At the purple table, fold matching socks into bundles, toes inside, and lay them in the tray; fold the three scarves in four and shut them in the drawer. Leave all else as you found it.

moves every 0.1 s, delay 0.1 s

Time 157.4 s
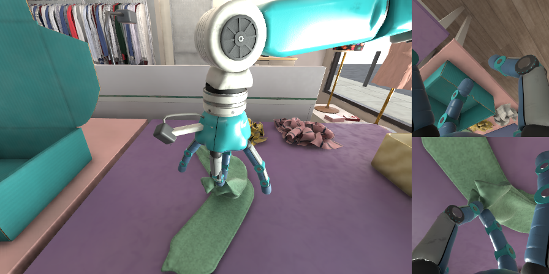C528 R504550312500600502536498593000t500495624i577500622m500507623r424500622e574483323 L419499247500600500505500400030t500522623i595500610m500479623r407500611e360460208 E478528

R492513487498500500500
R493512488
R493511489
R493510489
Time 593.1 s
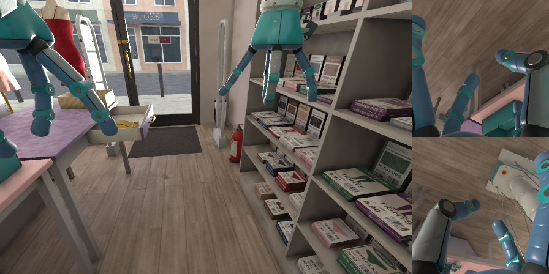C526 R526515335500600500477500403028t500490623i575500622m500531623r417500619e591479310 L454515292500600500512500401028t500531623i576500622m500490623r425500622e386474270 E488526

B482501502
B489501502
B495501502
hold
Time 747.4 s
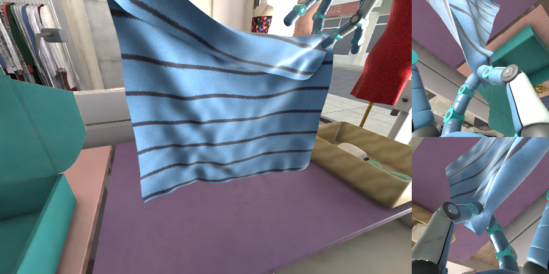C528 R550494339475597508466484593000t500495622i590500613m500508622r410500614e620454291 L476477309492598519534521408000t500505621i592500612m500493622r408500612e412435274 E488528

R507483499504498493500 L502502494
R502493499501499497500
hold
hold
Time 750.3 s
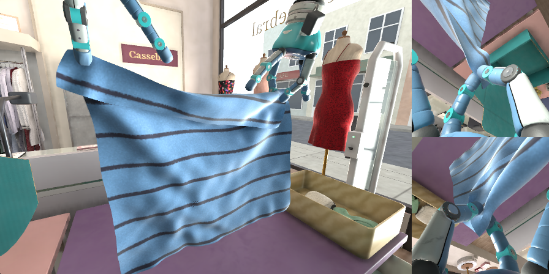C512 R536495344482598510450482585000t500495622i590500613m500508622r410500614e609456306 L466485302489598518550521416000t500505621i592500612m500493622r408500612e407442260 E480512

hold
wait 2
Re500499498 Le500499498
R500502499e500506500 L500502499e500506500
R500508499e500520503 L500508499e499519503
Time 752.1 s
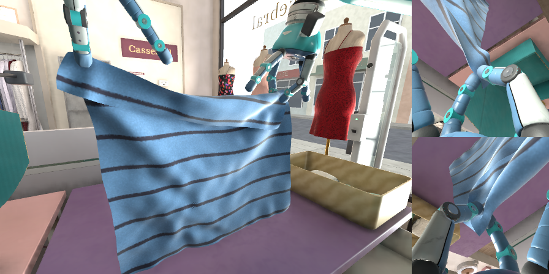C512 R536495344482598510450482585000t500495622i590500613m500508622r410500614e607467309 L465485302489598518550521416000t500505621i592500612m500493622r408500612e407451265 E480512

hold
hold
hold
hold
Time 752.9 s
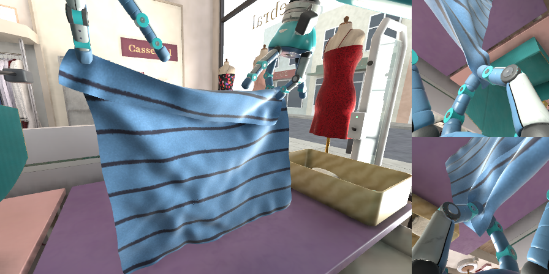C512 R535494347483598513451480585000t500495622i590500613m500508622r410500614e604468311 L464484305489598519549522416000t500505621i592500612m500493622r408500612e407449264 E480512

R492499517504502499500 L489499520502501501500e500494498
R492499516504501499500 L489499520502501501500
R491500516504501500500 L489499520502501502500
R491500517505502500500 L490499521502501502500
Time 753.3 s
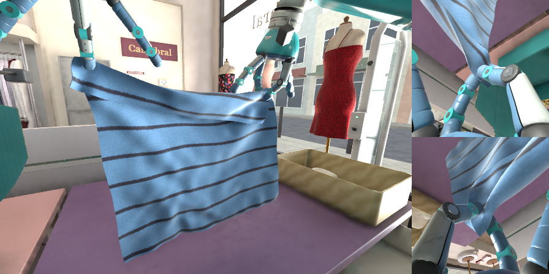C512 R531494355485597519453476585000t500495622i590500613m500508622r410500614e599468314 L458484315488597522548525416000t500505621i592500612m500493622r408500612e407447263 E480512

R491500518504502500500 L490500521502502502500
R491500518503501501500 L488501521502502502500
R490501518503501502500 L487501522503501502500
R490501519503501502500 L489501522503501501500
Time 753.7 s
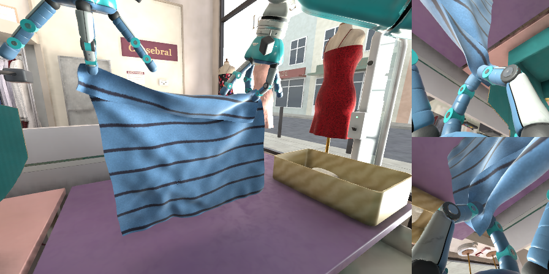C512 R527495364485596525455471584000t500495622i590500613m500508622r410500614e593469316 L453485325485596524545528415000t500505621i592500612m500492622r408500612e409448264 E480512

R490500519503501502500 L489501521503501502500
R490500519503502502500 L488501521503501502500
R490501519503502502500 L488500522502502502500
R490501518502501502500 L488501522502502502500
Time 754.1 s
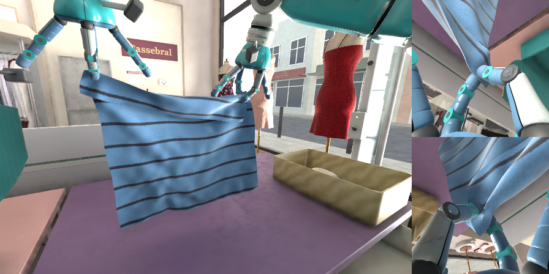C512 R522496373483594529457467584000t500495622i590500613m500508622r410500614e587470318 L448486335483594529543533416000t500505621i592500612m500493622r408500612e411449266 E480512

R490501518502501502500 L489501521503501502500
R490501517503501502500 L490501520503501502500
R493502514503501501500 L492501516
R495502511 L494501512502500501500
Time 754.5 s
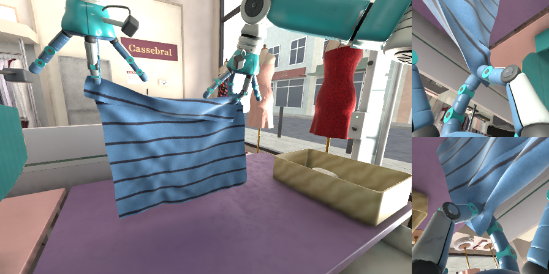C512 R518497381481593532460463584000t500495622i590500613m500508622r410500614e580470320 L443487345481593532540537416000t500505621i592500612m500493622r408500612e415451267 E480512

R495502510501500501500 L494502510
R494502509502500501500 L494502509501500501500
R495502510502500501500 L495502510502500501500
R496502509502500501500 L496502510
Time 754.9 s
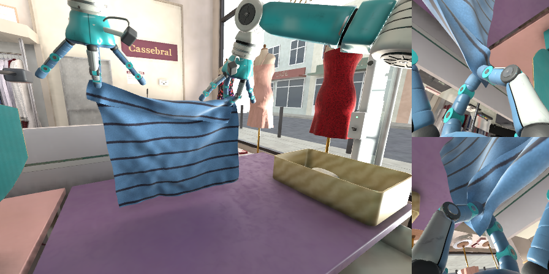C512 R515499387480592534460461583000t500495622i590500613m500508622r410500614e576471321 L440488351480592533540539417000t500505621i592500612m500493622r408500612e419453269 E480512

R498500505 L498501505
hold
hold
L500498499
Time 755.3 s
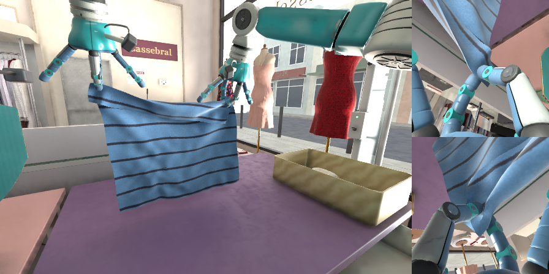C512 R514500389479591536461459582000t500495622i590500613m500508622r410500614e574471321 L439489354480592535540540417000t500505621i592500612m500493622r408500612e421453269 E480512

hold
R500499499 E501501
E505516
E511542
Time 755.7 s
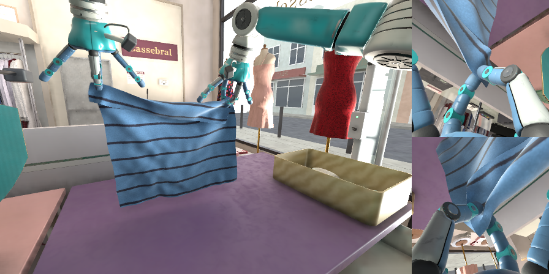C512 R514500389479591536461459582000t500495622i590500613m500508622r410500614e574471321 L438489354480591535540540417000t500505621i592500612m500493622r408500612e421453270 E480512

E517566
E518574
E514559
hold
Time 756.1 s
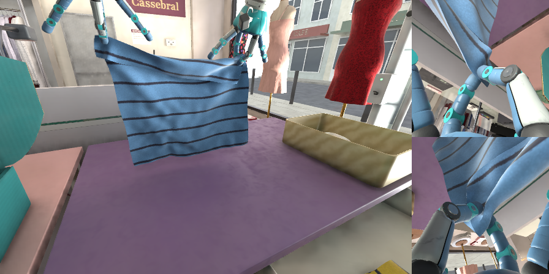C526 R524495389482591537466459585000t500495622i590500613m500508622r410500614e579466317 L446484358482591536535540415000t500505621i592500612m500493622r408500612e424448275 E483525

hold
hold
hold
hold
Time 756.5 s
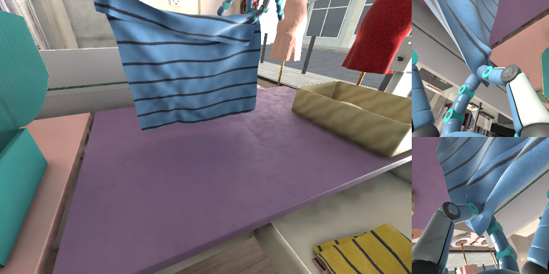C532 R528492390483591537468459585000t500495622i590500613m500508622r410500614e581463316 L450482361483591537532540414000t500505621i592500612m500493622r408500612e425446278 E485532

hold
hold
R501504498499500500500 L501504498
R502510496 L501510496499500500500
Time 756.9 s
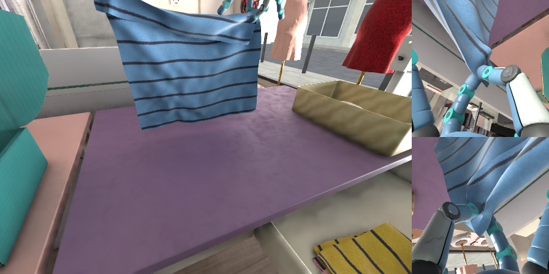C532 R528492390483591537468459585000t500495622i590500613m500508622r410500614e582463316 L450482361483591537532540414000t500504621i592500612m500493622r408500612e425446278 E485532

R502513496499500500500 L501513496
R502512496499500499500 L502512496499500500500
R502512496499500499500 L501512496499500499500
R502512496499500500500 L501512496499500499500
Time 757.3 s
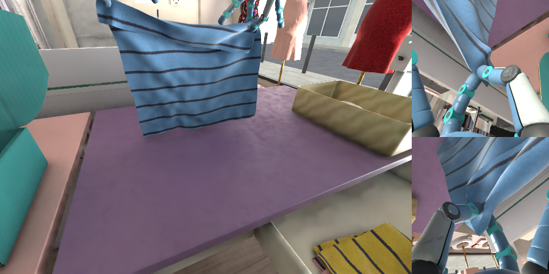C532 R529498388483592535468461586000t500495622i590500613m500508622r410500614e583466316 L450487360483592535532539414000t500504621i592500612m500493622r408500612e423449279 E485532

R503511494498500500500e505504499 L502511494498500499500
R504509491498500499500e508501498 L504509492
R506506488498500499500e511502497 L506506489498500499500
R507504486498500499500 L507505486497500499500
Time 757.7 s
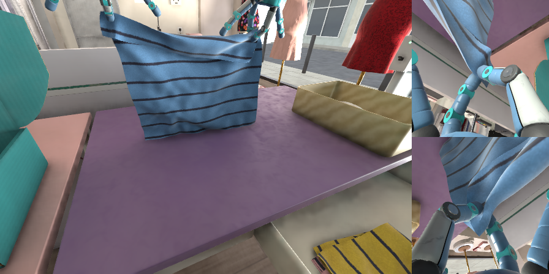C532 R530503386484593533467463587000t500495622i590500613m500508622r410500614e586468315 L451493357484593533533537413000t500504621i592500612m500493622r408500612e420451279 E485532

R507503485498500498500 L507503485498500499500
R507504485497500498500 L507504485498500499500
R507505484497500499500 L507505484497500498500
R508507484497500499500 L507507483496500498500
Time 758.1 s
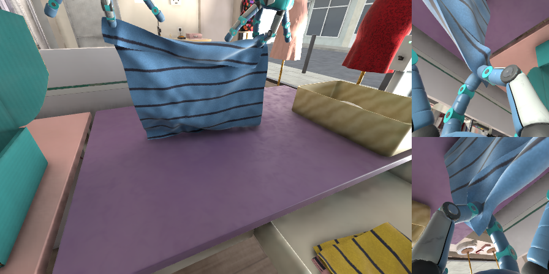C532 R533506380486594530466467588000t500495622i590500613m500508622r410500614e590470314 L454495351486594530533533412000t500504621i592500612m500493622r408500612e417453278 E485532

R509511482496500498500 L508511482496500498500
R509514481495500498500 L509515481496500498500e493506499
R509516480495499498500 L509517481496499498500
R510517480495499498500 L509518480495499498500
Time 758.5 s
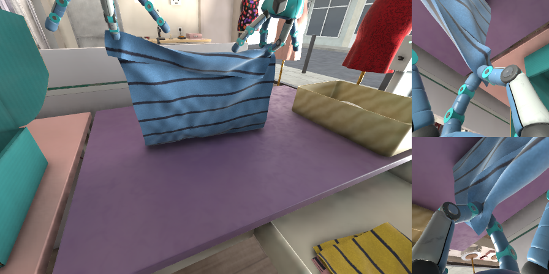C532 R536511372488596524466473590000t500495622i590500613m500508622r410500614e596472312 L458501344489596524534527410000t500504621i592500612m500493622r408500612e414455278 E485532

R509517480495500498500 L510518480495500498500
R509516481496500497500 L510517480496500498500
R510516481496499497500 L509518480495499497500
R509517480495499498500 L509517480495499497500
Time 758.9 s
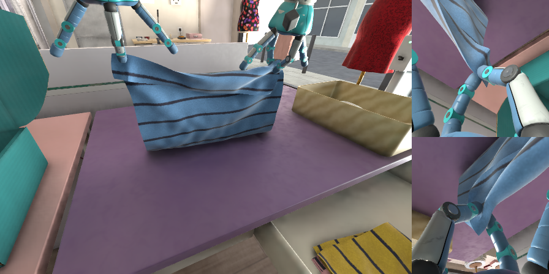C532 R540519364492598518464480591000t500495622i590500613m500508622r410500614e601475310 L462509335492598518536519409000t500504621i592500612m500493622r408500612e412460278 E485532

R509517480495499498500 L509517480496500498500
R510517480495500498500 L509518480496500498500
R510517480495500498500 L509518480495499498500
R509517480495499497500 L510518480495499498500
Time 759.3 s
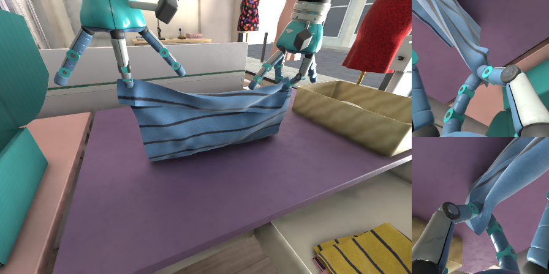C532 R545527355495599511463488592000t500495622i590500613m500508622r410500614e605479307 L466518326495599511537512408000t500504621i592500612m500492622r408500612e410465278 E485532

R509516481496499497500 L510517480495500498500
R509516481496500498500 L510518480495500497500e499510499
R509516480495500498500 L510518480496500497500
R510517480495499498500 L509518481496499498500
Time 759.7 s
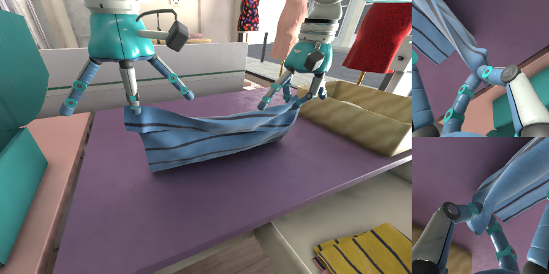C532 R549536347498600504462496592000t500495622i590500613m500508622r410500614e609482304 L471526318499600503538503408000t500504621i592500612m500492622r408500612e410471277 E485532

R510517480495499498500 L509518480495499498500
R509516481496500498500 L509517480495500498500
R508512482495500497500 L509515481496500498500
R508509483495499497500 L509513481496499497500
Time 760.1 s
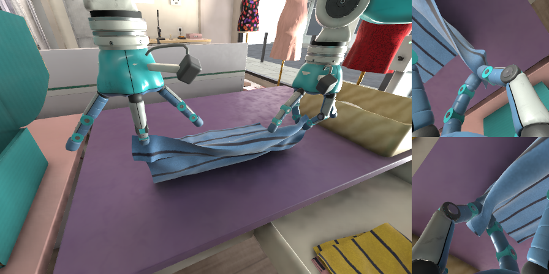C532 R553544338501600497461504592000t500495622i590500613m500508622r410500614e613485301 L475535309502600496539496408000t500504621i592500612m500492622r408500612e410477277 E485532

R508507484495499498500 L509512481495499497500
R508506484494499498500 L509512481495499498500
R508505484494499497500 L509512481496499498500
R508505484495499497500 L509512481496499498500
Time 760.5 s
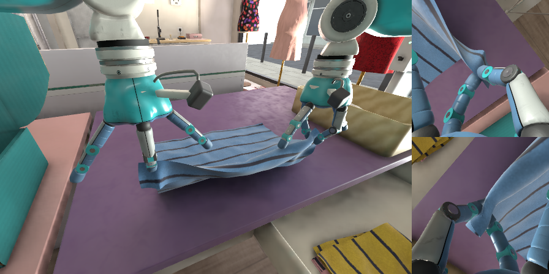C532 R556548331505599488460513591000t500495622i590500613m500508622r410500614e614486299 L479541301506599489540488409000t500504621i592500612m500492622r408500612e410483276 E485532

R507506485495499498500 L508511482495499498500
R508506485494499498500 L509511481495499498500
R508506484494499497500 L509512481495499498500
R507506484495499497500 L509512482496499498500
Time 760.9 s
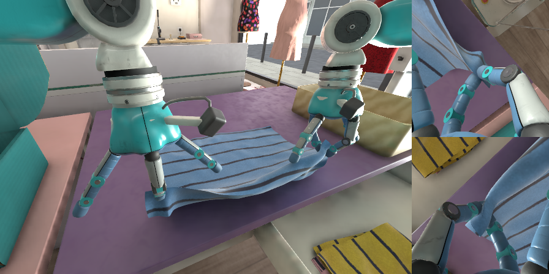C532 R560551324509598480460522589000t500495622i590500613m500508622r410500614e616487298 L483547293509598482541480411000t500504621i592500612m500492622r408500612e411488274 E485532

R505508488 L507512485497500499500
R504511492499500500500 L505513488498500499500
R503512494 L504514490499499499500
R502511494500499500500e502502498 L504514491
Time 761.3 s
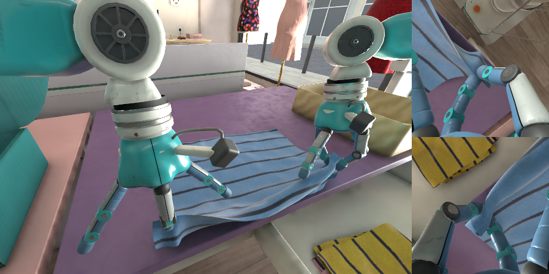C532 R562555319512596476459527587000t500495622i590500613m500508622r410500614e617489296 L486553286511597477541475412000t500504621i592500612m500492622r408500612e412494273 E485532

R503511494 L504513491499500500500
R503511494 L505513490
R503512494500500501500 L505513491499499500500e503507498
R502511494 L504513491499499499500e502506498
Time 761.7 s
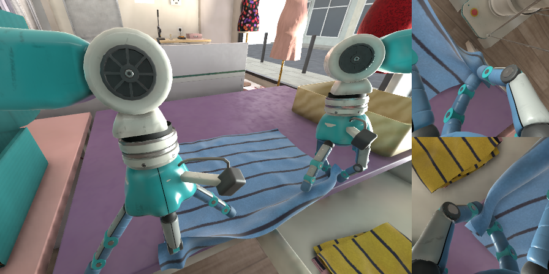C532 R564561317512596476459527587000t500495622i590500613m500508622r410500614e618490295 L488559282512596476541473413000t500504621i592500612m500492622r408500612e413498272 E485532

R502506496500499500500 L502507494
hold
R500499499500500500500 L500499499
hold
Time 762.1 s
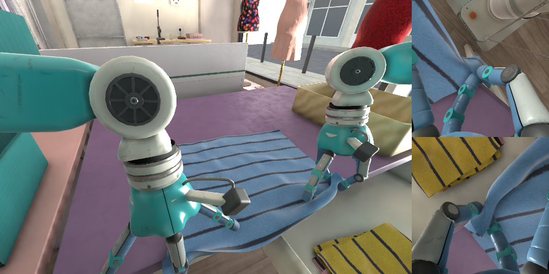C532 R564564315512596475458527586000t500495622i590500613m500508622r410500614e618491294 L489563280513596475542472414000t500504621i592500612m500492622r408500612e414499271 E485532

E500502
E493518
E483543
E475564
E474567
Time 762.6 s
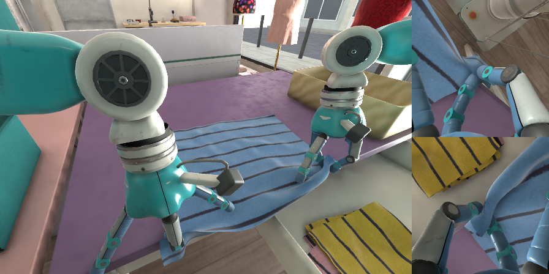C538 R561562319513596476454527585000t500495622i590500613m500508622r410500614e616489300 L487561280514596476545472415000t500504621i592500612m500492622r408500612e412497269 E483538

E482548
hold
hold
hold
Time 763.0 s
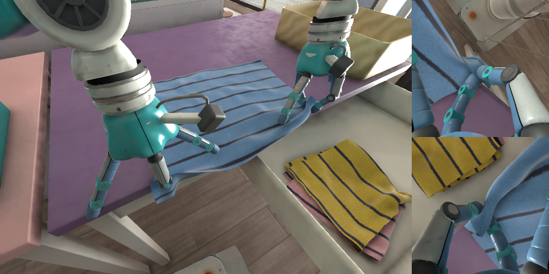C550 R554558327515596477448527581000t500495622i590500613m500508622r410500614e610486312 L483557282515596477552472419000t500504621i592500612m500492622r408500612e409494265 E478550

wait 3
Rt500496500i505500496m500505501r496500497 Lt500505501i504500496m500495501r496500496
Rt500482501m500515502 Lt500520502m500484502
Rt500475500m500526501 Lt500530501m500473501
Rt500478500i503500498m500526500r497500497 Lt500526500m500474500
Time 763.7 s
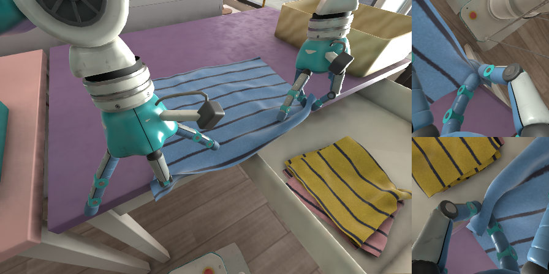C550 R553558327515596477448527581008t500490622i593500611m500511622r408500612e610486312 L483557282515596477552472419008t500510622i594500610m500489622r406500610e409493265 E478550

Rt500485500m500516500r497500497 Lt500515500m500484500
Rr497500497 Lt500505500
Rr498500498 Lm500499500
Lt500499500
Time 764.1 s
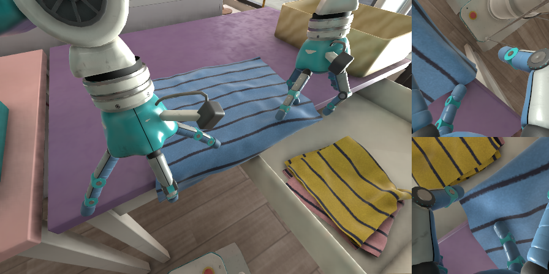C550 R553558327515596477448527581055t500466623i596500609m500534623r408500612e610486312 L483557282515596477552472419057t500535623i596500608m500465623r404500608e409493265 E478550

Rr498500498
Rr496500496
hold
hold
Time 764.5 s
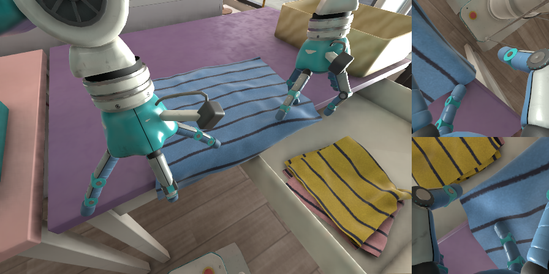C550 R553558327515596477448527581056t500465623i596500609m500535623r409500613e610486312 L483557282515596477552472419056t500535623i596500608m500465623r404500608e409493265 E478550

hold
hold
hold
hold
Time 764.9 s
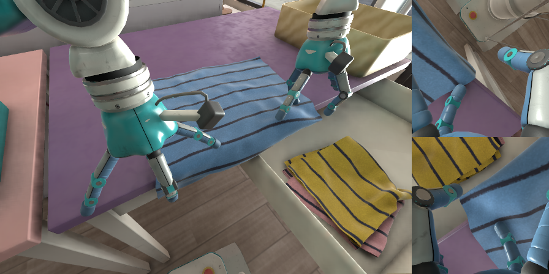C550 R553558327515596477448527581056t500465623i596500609m500535623r408500612e610486312 L483557282515596477552472419056t500534623i596500608m500465623r404500608e409493265 E478550

hold
hold
hold
hold
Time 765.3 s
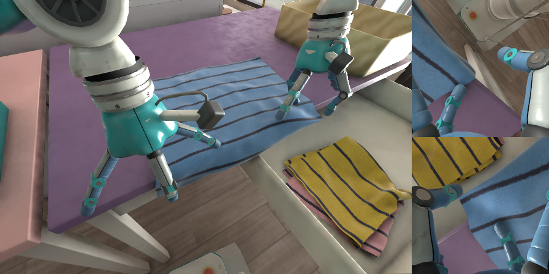C550 R553558327515596477448527581056t500465623i596500609m500535623r408500612e610486312 L483557282515596477552472419056t500534623i596500608m500465623r404500608e409493265 E478550

R499487501502501501500 L499488502502501501500
R498475503504502502500 L498478504504502502500
R498472504505502502500 L497474505504502502500
R498475504504503502500 L497477507504502502500
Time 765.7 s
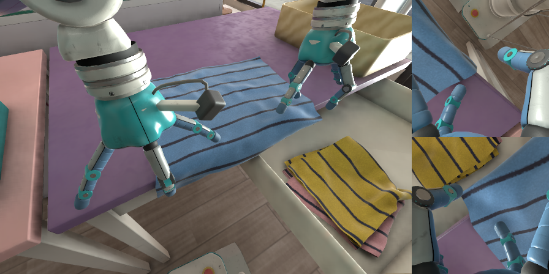C550 R553553328513597480449524582056t500465623i596500609m500535623r408500612e611483312 L482552283514597480551475418056t500534623i596500608m500465623r404500608e409490266 E478550

R497483507504503502500 L495484515505503503500
R495492511505503502500 L494492522505504503500
R494496512505503503500 L493495525504504503500
R494496512504504503500 L493496526504503503500
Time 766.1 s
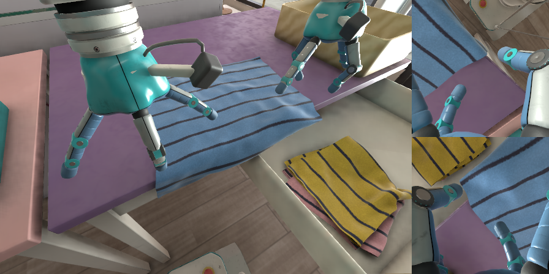C550 R551546331509599486452517586056t500465623i596500609m500535623r408500612e612479313 L480546290509599486548483414056t500534623i596500608m500465623r404500608e409485268 E478550

R494496512505504502500 L493495525505503502500
R494496512505504502500 L493495525505504502500
R494496512505503503500 L493496525505504503500
R494496512505503503500 L493496525505503503500
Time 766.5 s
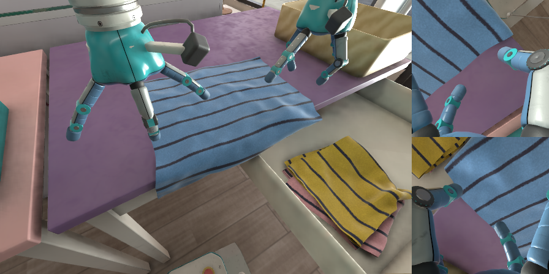C550 R548545337505600493456509590056t500465623i596500609m500535623r408500612e611479313 L476545302505600492544491411056t500534623i596500608m500465623r404500608e411482270 E478550

R494496511505504503500 L493496525505503502500
R494496511504503503500 L493495524505503502500
R497497507503502501500 L496497514503502502500
hold
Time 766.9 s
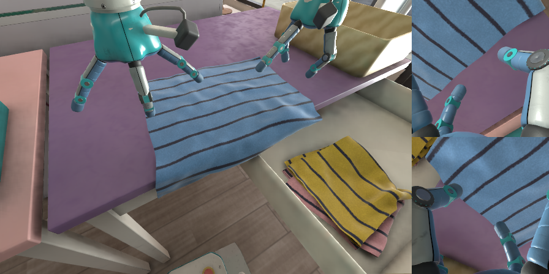C550 R545543343500600499461501592056t500465623i596500609m500535623r408500612e611479314 L473543313501600499540499408056t500534623i596500608m500465623r404500608e414479272 E478550

R500498499500500500500 L500499500
hold
hold
R504507499 L503507498
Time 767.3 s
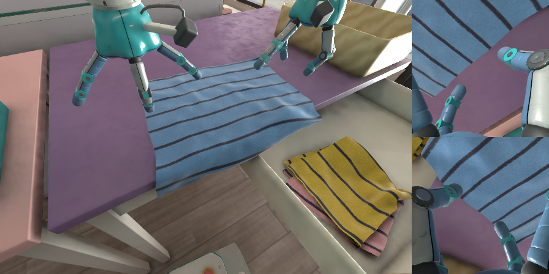C550 R545543343500600500461500592056t500465623i596500609m500535623r408500612e610479314 L473543315500600500539500408056t500534623i596500608m500465623r404500608e415479272 E478550

R507515499500501500500 L506515497500499500500
R508518499500502500500 L507518497
R508518500500502500500 L507517497501498500500e507507500
R507518500 L506517497
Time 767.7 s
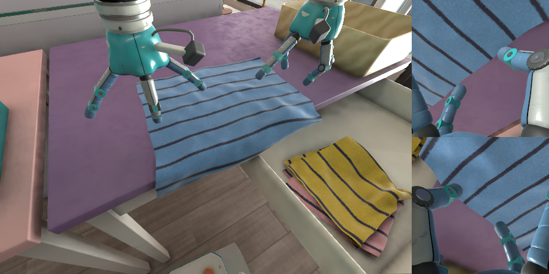C550 R548550343500600500463500593056t500465623i596500609m500535623r408500612e611482312 L475550314500600500540500408056t500534623i596500608m500465623r404500608e417482272 E478550

R507516499500501500500 L506516498500499500500
R505509499 L504510498
hold
hold
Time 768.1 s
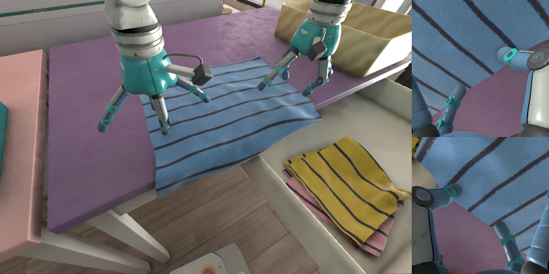C550 R550556343500600500464500593056t500465623i596500609m500535623r408500612e612484311 L477556313500600500542500409056t500534623i596500608m500465623r404500608e420485272 E478550

hold
hold
R500504500 L500504499
R500509500 L500509499
R500510499 L500510499
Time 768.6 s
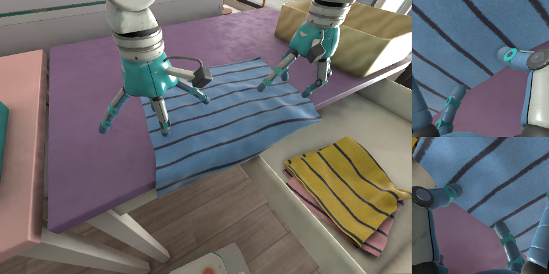C550 R550557344500600500464500593056t500465623i596500609m500535623r408500612e612485311 L477557313500600500542500409056t500534623i596500608m500465623r404500608e420486272 E478550

R500508499 L500508500
R500505499 L500505500
R500504499 L500504499
R500503499501501500500 L500503499
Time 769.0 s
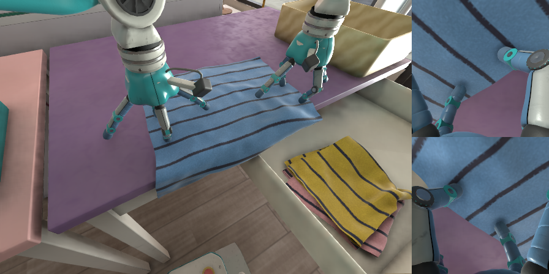C550 R550561344500600500464500593056t500465623i596500609m500535623r408500612e611487311 L477561313500600500542500409056t500534623i596500608m500465623r404500608e421488271 E478550

R501503499 L500502500
L501502500
R501502499499500500500
Lt500500501
